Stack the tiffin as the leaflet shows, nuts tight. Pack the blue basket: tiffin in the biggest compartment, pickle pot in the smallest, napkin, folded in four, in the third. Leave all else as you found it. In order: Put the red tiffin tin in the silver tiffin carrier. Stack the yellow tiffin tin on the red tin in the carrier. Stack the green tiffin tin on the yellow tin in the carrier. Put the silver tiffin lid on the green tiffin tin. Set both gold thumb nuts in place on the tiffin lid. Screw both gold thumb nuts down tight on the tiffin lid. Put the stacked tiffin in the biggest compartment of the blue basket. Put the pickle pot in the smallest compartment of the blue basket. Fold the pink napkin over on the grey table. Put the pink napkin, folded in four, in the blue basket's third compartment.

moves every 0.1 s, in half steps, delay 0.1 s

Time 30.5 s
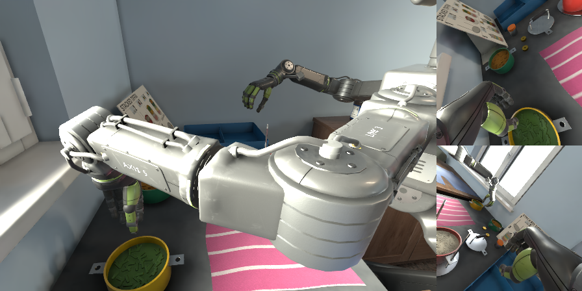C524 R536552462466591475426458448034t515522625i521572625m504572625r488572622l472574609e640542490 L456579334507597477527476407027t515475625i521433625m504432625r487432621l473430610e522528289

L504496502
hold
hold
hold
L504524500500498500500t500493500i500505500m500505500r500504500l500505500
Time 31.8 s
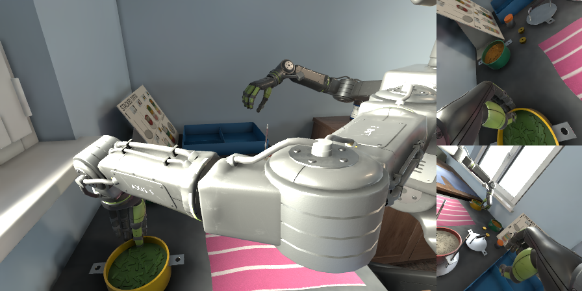C524 R536552462466591475426458448034t515522625i521572625m504572625r488572622l472574609e640542490 L456591335507597477529476407003t515463625i521444626m504444626r487442621l472442610e522529288

Lt502481493i499508497m500503498r500507500
Lt505465483i499515492m501507495
Lt507456474i498521488m501510493l500501500
Lt506460476i498522488m501511494
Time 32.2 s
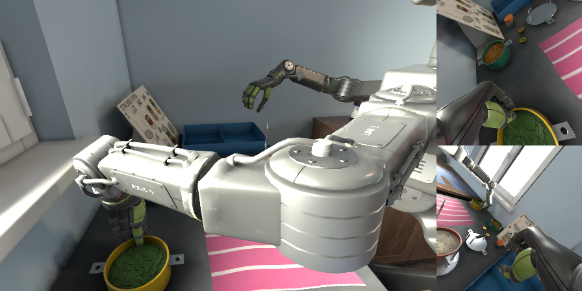C524 R536552462466591475426458448034t515522625i521572625m504572625r488572622l472574609e640542490 L456591335507597477529476407000t515460624i521446626m504446625r487450622l472448609e522529288

Li497523488m501513493r500501500
Lr501506497l500501500
hold
hold
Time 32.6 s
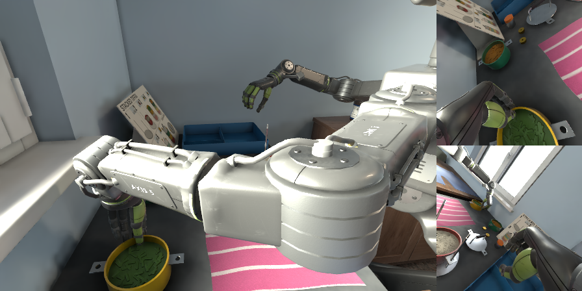C524 R536552462466591475426458448034t515522625i521572625m504572625r488572622l472574609e640542490 L456591335507597477529476407000t515458624i520446625m505446625r487451622l472449609e522529288

hold
hold
L502494501
hold
hold
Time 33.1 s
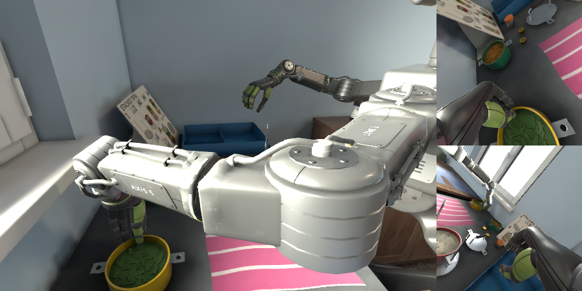C524 R536552462466591475426458448034t515522625i521572625m504572625r488572622l472574609e640542490 L456591335507597477529476407000t515458624i520446625m506446625r487452621l472449609e522529288

hold
L504474502
L505450504500498500500
L511428519500492500500
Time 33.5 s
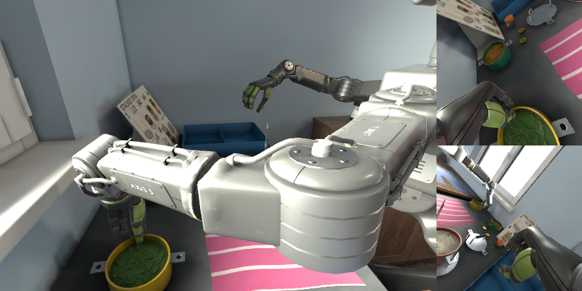C524 R535552462466591475426458448034t515522625i521572625m504572625r488572622l472574609e640542490 L456589335507597477529476407000t515458624i520446625m506446625r488453620l472449609e523528288

L520416538498482499500i499524487m499512494r501501500
L528412562498472499500
L537416581498464499500
L542422590498458499500
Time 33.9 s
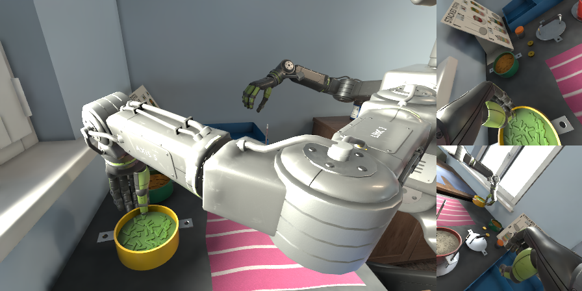C524 R536552462466591475426458448034t515522625i521572625m504572625r488572622l472574609e640542490 L460573343510597479540476411000t515458624i521446625m503446625r488453621l472449609e523528288

L545426592498456499500m502510495r500502499
L554438592498452499500
L562452593498450499500
L571468593498446499500
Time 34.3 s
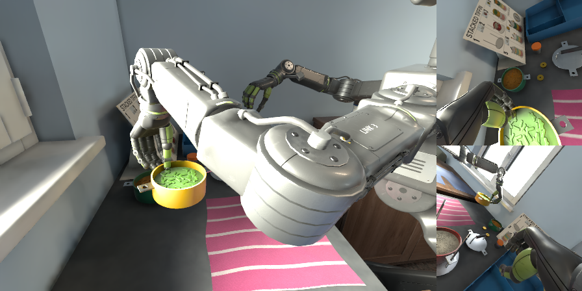C524 R536552462466591475426458448034t515522625i521572625m504572625r488572622l472574609e640542490 L469558362516597482566476429000t515458624i521446625m504446625r488453621l472449609e518526294

Re500500500 L577482591500446500500e466480555
L580492588500446500500
L583492587501446498500
L589494584499446497500
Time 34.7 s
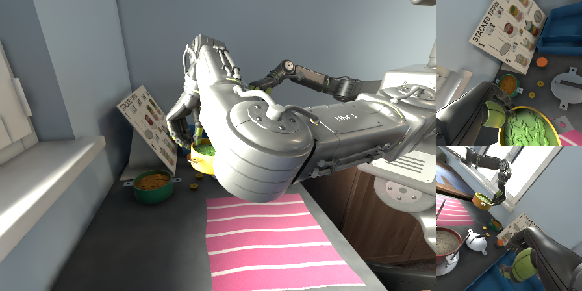C524 R536552462466591475426458448034t515522625i521572625m504572625r488572622l472574609e640542490 L485554383521597490588477459000t515458624i521445625m505446625r488453621l472449609e510523305

L591488578499446497500
L591482569501448498500e476460604
L587480559501454498500e489446594
L580480546498460499500e498440581
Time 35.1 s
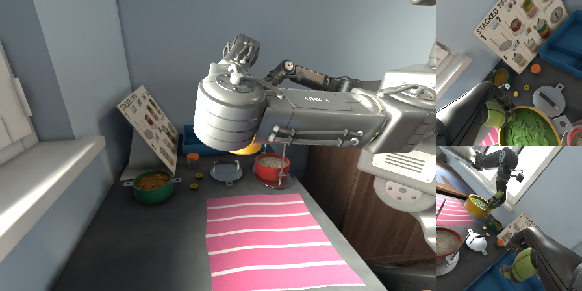C524 R535552463466591475426458448034t515522625i521572625m504572625r488572622l472574609e640541490 L504553400524597499597476496000t516458624i521445625m505446625r488453621l472449609e503517326

L568482539499466497500e507438570
L554486530501472498500e512446554
L544490523501478498500t504461477m500511494r500501499e514456542
L532494517501484498500e512466530
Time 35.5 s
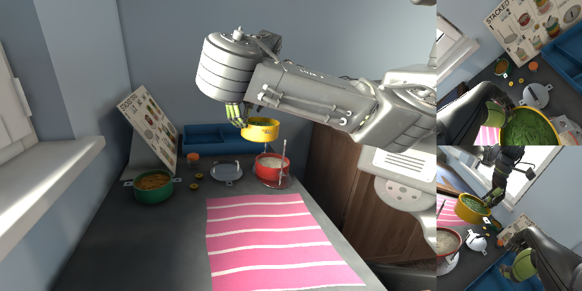C524 R536552462466591475426458448034t515522625i521572625m504572625r488572622l472574609e640541490 L519550409523597505595476521000t516458624i521445625m505446625r488453621l472449609e505504342

L523494513501488498500e510476522
L518498508501492498500e508482517
L516502508501494498500e507486514
L513508506501496498500e506488511
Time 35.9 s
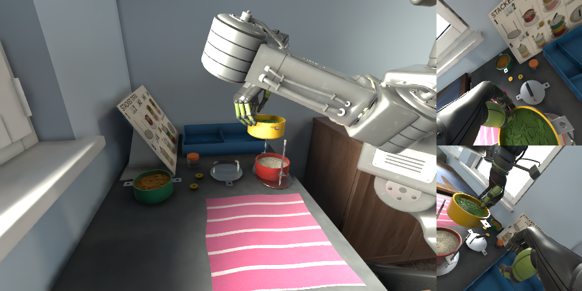C524 R536552462466591475426458448034t515522625i521572625m504572625r488572622l472574609e640541490 L524550412523597507592476530000t515458624i521445625m504446625r488453620l472449609e507498347

L508512502501498498500e506492507
L504514500e504494502
L503514499e502496501
L501508498
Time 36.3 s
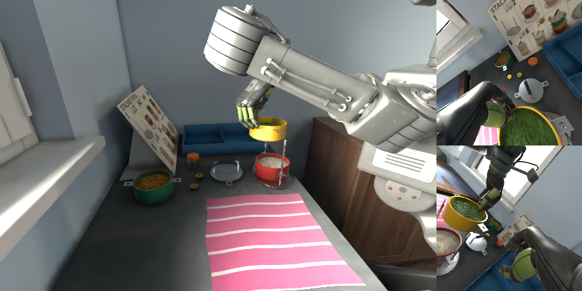C524 R536552462466591475426458448034t515522625i521572625m504572625r488572622l472574609e640542490 L526553413523597507592476532000t515458624i521445625m504446625r488453620l472449609e508496349

hold
hold
hold
hold
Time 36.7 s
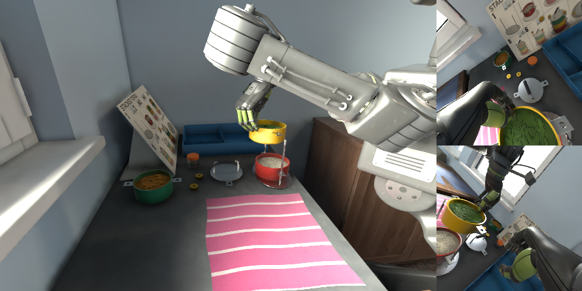C524 R536552462466591475426458448034t515522625i521572625m504572625r488572622l472574609e640541490 L526555413523597507592476532000t515458624i521445625m504446625r488453620l472449609e508495348

hold
hold
hold
hold
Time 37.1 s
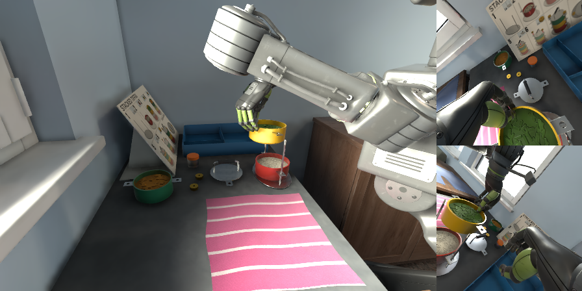C524 R536552462466591475426458448034t515522625i521572625m504572625r488572622l472574609e640541490 L526555413523597507592476532000t515458624i521445625m504446625r488453620l472449609e508495348

hold
hold
L512502499504500497500
L521506499504502495500
L527508499506504496500
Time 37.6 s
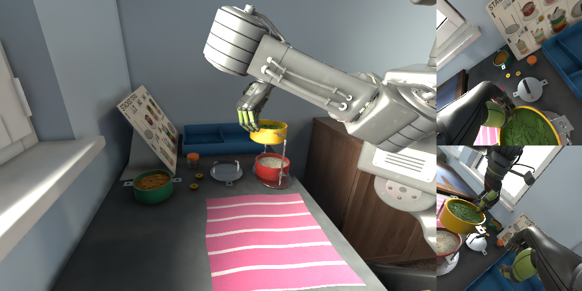C524 R536552463466591475426458448034t515522625i521572625m504572625r488572622l472574609e640541490 L527555413524597509591474531000t515458624i521445625m504446625r488453620l472449609e508496348

L526508501507506494500
L522506501
L515502501504502497500
L511498501502502496500
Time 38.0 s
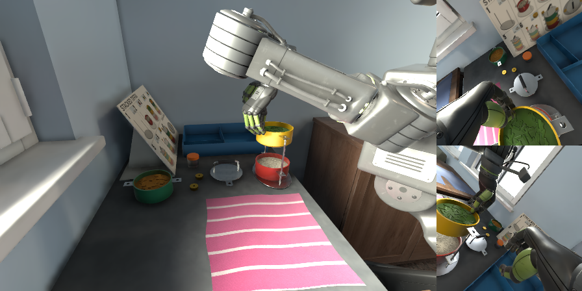C524 R536552462466591475426458448034t515522625i521572625m504572625r488572622l472574609e640541490 L532558413527596511592471527000t515458624i521445625m504446625r488453620l472449609e507497349

hold
L501496498t503462478i498525487
hold
hold
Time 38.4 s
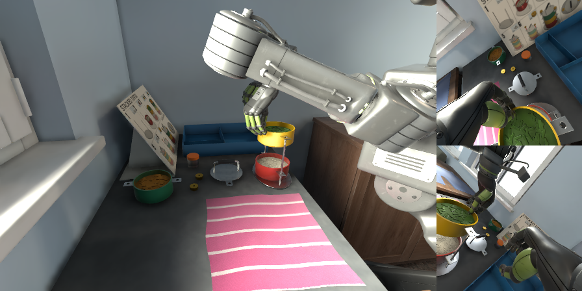C524 R536552462466591475426458448034t515522625i521572625m504572625r488572622l472574609e640541490 L533558414528595511592470527000t515459624i521446625m504446625r488453620l472449609e507497349

hold
L503496499
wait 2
L502500501
L502506501
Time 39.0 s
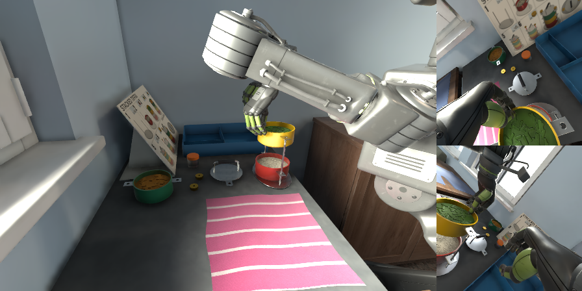C524 R536552462466591475426458448034t515522625i521572625m504572625r488572622l472574609e640541490 L533558413528595511592470527000t515459624i521446625m504446625r488453620l472449609e507497349

L502508501
L503508499
L503506499
L503502499
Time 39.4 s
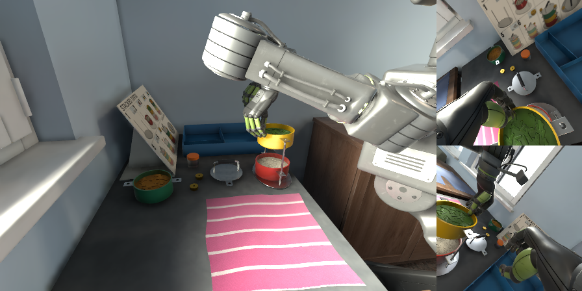C524 R536552462466591475426458448034t515522625i521572625m504572625r488572622l472574609e640541490 L533560414528595511592470527000t515459624i521446625m504446625r488453620l472449609e507498349

hold
hold
hold
L501522498
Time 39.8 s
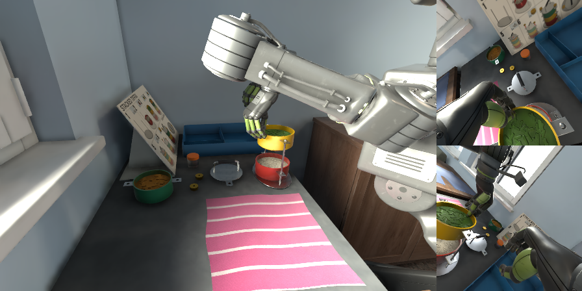C524 R536552462466591475426458448034t515522625i521572625m504572625r488572622l472574609e640541490 L533561414528595511592470527000t515459624i521446625m504446625r488453620l472449609e507498349

L501548498
L501564498498498499500e493526514
L500564500e496522518
L503548499e496522514
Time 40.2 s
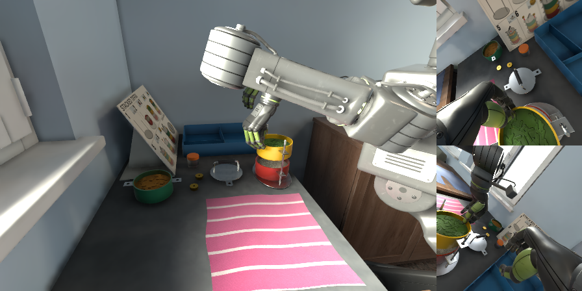C524 R536552462466591475426458448034t515522625i521572625m504572625r488572622l472574609e640541490 L533572414528596510591470528000t515459624i521446625m504446625r488453620l472449609e506502351

L503528499501500498500
L501512498
hold
hold
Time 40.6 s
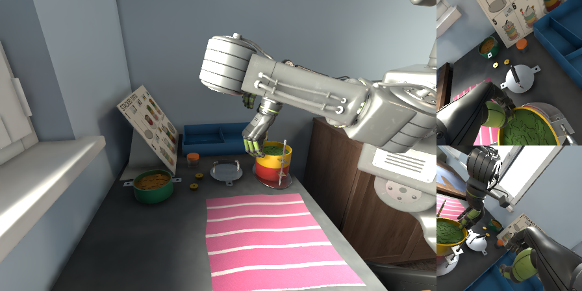C524 R536552462465591475426458448034t515522625i521572625m504572625r488572622l472574609e640541490 L533578414528595511591470528000t515459624i521446625m504446624r488453620l472449609e505505353

hold
L500496500
hold
hold
hold
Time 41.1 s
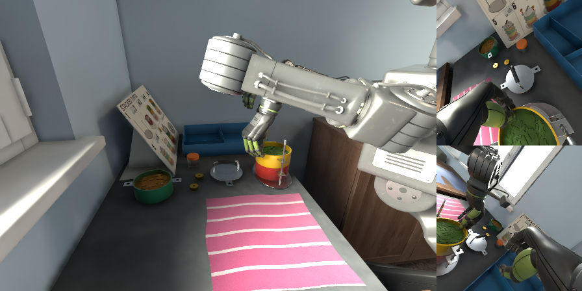C524 R536552463466591475426458448034t515522625i521572625m504572625r488572622l472574609e640542490 L532578414528595510591470528000t515459624i521446625m504446625r488453620l472449609e505505353

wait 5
L503500499500500500500t501479491i499513494m500506497r500501500
L504502497t501500500i500501500m500501500r500501500
Lt500502500i500498500m500498500r500498500l500498500
Lt500503499i500495500m500495500r500495500l500495500
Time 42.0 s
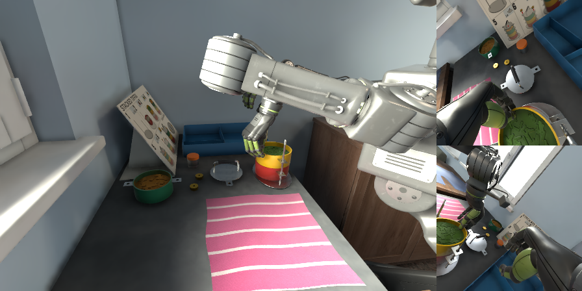C524 R536552462466591475426458448034t515522625i521572625m504572625r488572622l472574609e640542490 L533578414528596510591470528000t515461625i521446625m504446625r488453621l472449609e505505353

Lt500510499i500489500m500490500r500488500l499484501
Lt500515499i500485500m500487501r500485501l500486500
Lt500512500i500491500m500491501l500491500
Lt500505500r500490501l501493500
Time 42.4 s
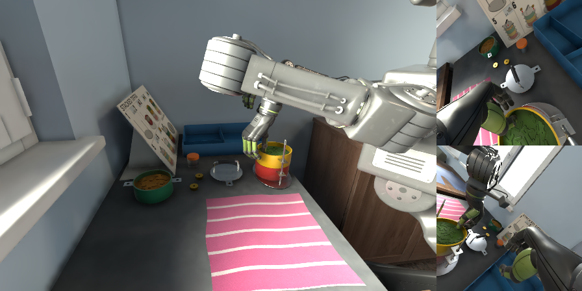C524 R536552463466591475426458448034t515522625i521572625m504572625r488572622l472574609e640542490 L533578414528595510591470528024t515473624i521433625m504434625r488439621l472435609e505506353

Lt500500501i500501500
hold
Lt500499500
hold
hold
